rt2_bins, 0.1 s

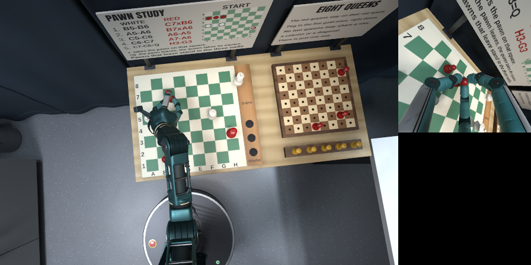R 619 218 89, 82 9 -57, 38 -83 41, 13, tips 0 -14 152, 12 7 151, -14 8 152. Base. Camera 419 56 1015, 12 3 -99, 26 -96 0

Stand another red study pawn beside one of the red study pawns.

0 132 143 124 128 128 128 255 128 128 128 128 128 128 128 128 128 128 128 128
